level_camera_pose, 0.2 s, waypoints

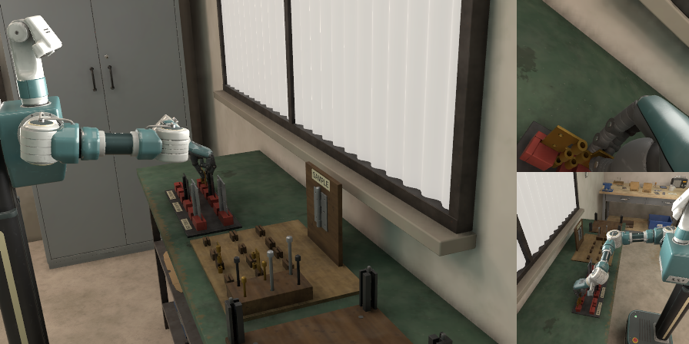R -228 637 1850, 6 100 1, 96 -6 26, 0, tips 15 41 125, 23 53 126, 6 54 125, -10 42 56, -22 41 51. Base. Camera 1490, -2 33 95, 100 6 0
R443659712506600501596494526000t500500500i500500500m500500500r500500500l500500500 B500500500

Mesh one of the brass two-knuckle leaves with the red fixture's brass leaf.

R443660712506600501596494526000t502515494i498491496m499494497l501500501 B500499500
